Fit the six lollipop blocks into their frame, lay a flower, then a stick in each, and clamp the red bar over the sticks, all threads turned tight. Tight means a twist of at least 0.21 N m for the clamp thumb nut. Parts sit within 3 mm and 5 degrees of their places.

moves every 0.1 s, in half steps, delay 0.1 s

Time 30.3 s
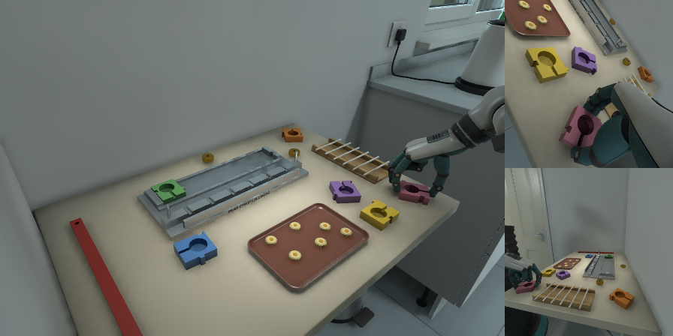C532 R591602394500600501406500534054t515510625i524580625m506580625r490540566l479539559e682557346

Rt501524497i499490499m500490498
R499494499t501522497m500490498r500500497l501500497
R497472500499502501500t501523496i499487498m500487497r500500497
R495450507499506501500r500500497l501501497
R490440531500518500500r500500497
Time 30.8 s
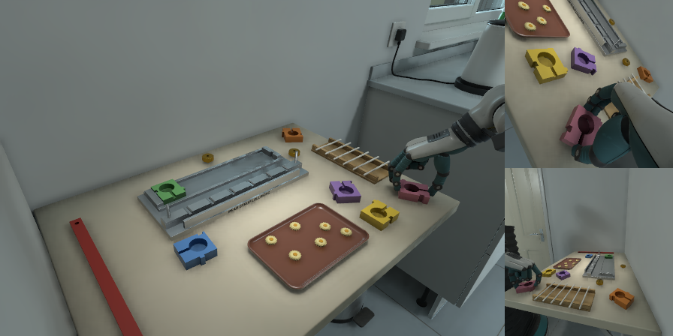C532 R590599394499600500406499535052t515512624i524579625m507579625r490540561l479539556e683555348

R483446556500530500500
R476458578501542501500i499489499r500501497l500500498
R473472589503550503500
R470480598504556502500
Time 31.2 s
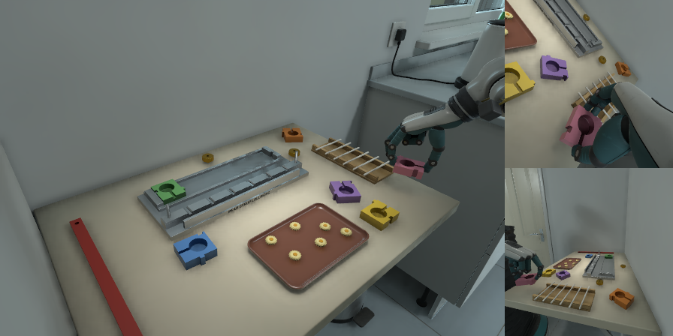C532 R587589407499600500417499556052t515512624i524579625m507579625r491540558l479540553e674555355

R469484603504558502500m499488497r499501499l500501499
R469486603504558502500
R469486603504558502500
R469486603504558502500i499488498r500501499l500501499
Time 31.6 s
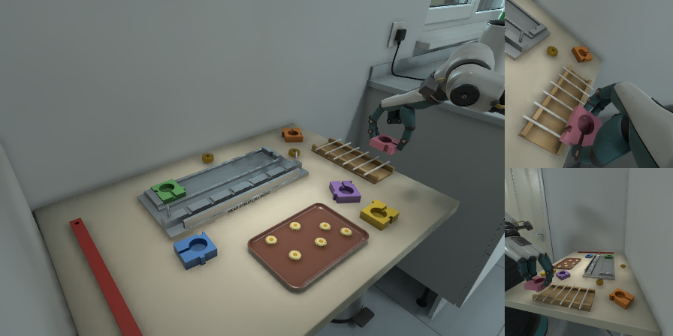C532 R581587428498600503446496584052t515512624i524579625m506579625r490541557l479541552e655555359

R471484602506558500500
R475488582506548500500
R480488561506536500500
R491492532503520500500
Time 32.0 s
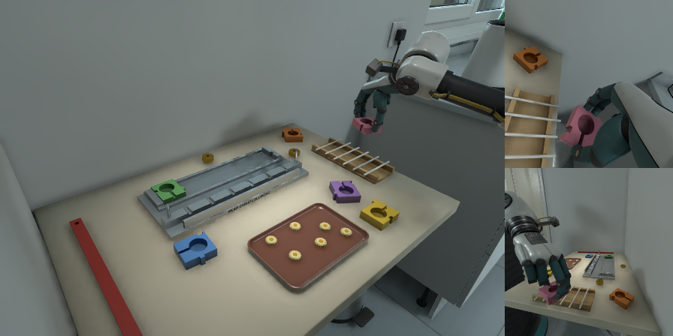C532 R575585448498600506480494598052t515512624i523579625m506579625r490542556l478542551e635548364

hold
hold
hold
hold
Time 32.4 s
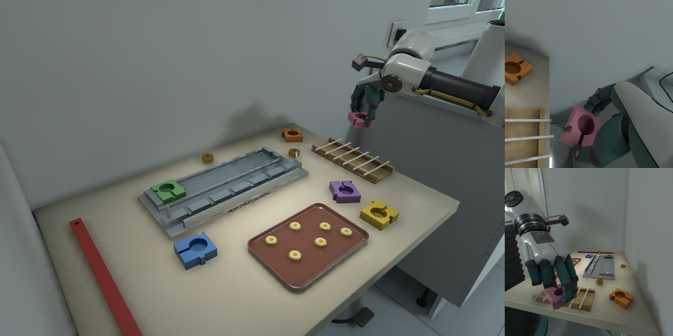C532 R575584451499600506486494599052t515512624i523579625m506579625r490542556l478542551e634547364

hold
hold
R502496496
hold
hold
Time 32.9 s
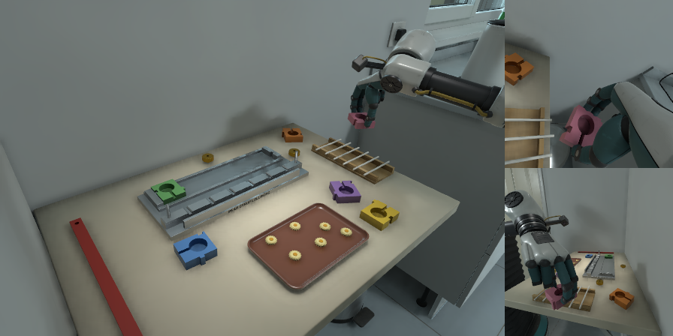C532 R575584451499600506485493599052t515512624i523579625m506579625r490542556l478542551e634547364

hold
B500500501
B503501508
B507502520
B512503535
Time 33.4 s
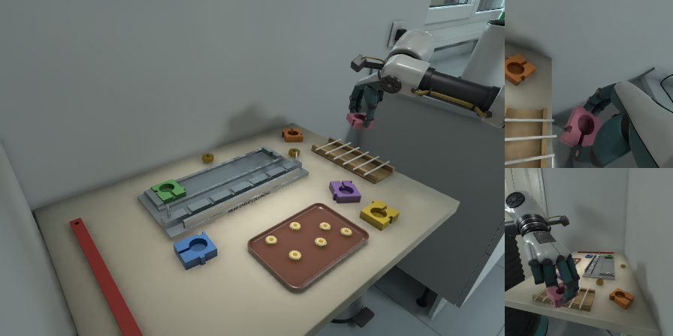C532 R570584449498600507483493598052t515512624i523578625m506579625r490542556l478542551e630547364

R495498497 B517504549
B521506562
B524507570
B525508574
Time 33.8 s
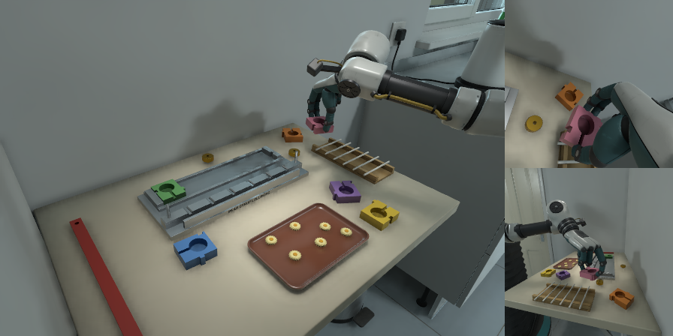C532 R534584437498600506467493594052t515512624i523578625m506579625r490542556l478542551e608547363

R501494497502500499500 B526508577
B525508577
B524507572
B522506565
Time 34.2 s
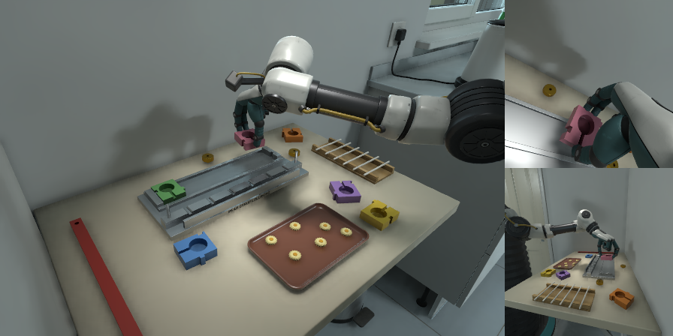C532 R490584413497600506447493585052t515512624i523579625m506579625r490542556l478542551e578547356

B518505553
B514504541
B508502526
R506494499 B504501512
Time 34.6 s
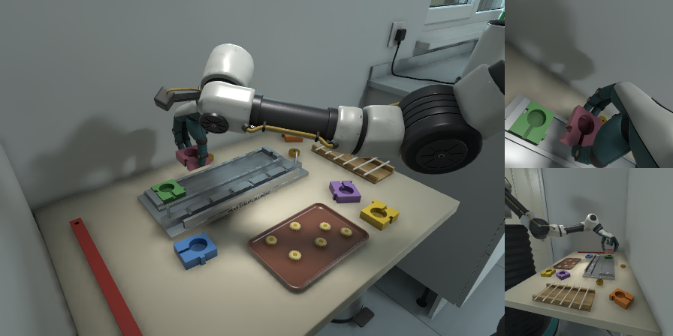C532 R468584395496600506437493578052t515512624i523578625m506579625r490542556l478542551e563547350

hold
hold
hold
hold
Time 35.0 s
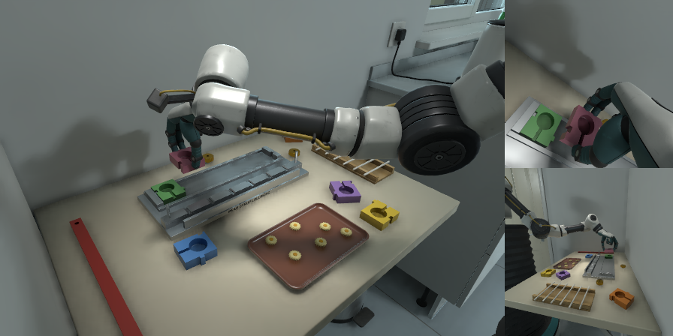C532 R468584394496600506437493577052t515512624i523578625m506579625r490542556l478542551e563547350

hold
hold
hold
hold
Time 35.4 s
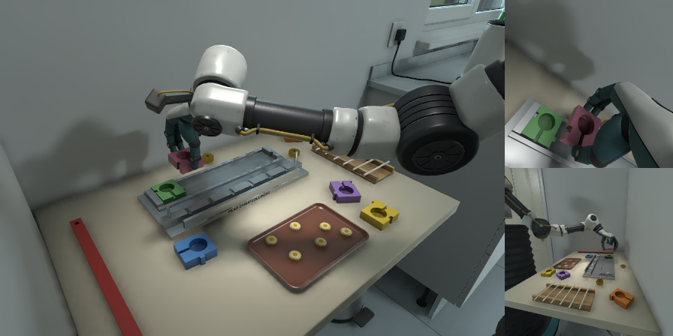C532 R467584394496600506437493577052t515512624i523578625m506579625r490542556l478542551e562547349

R511510502
R517528503500500502500
R515540503
R508538500
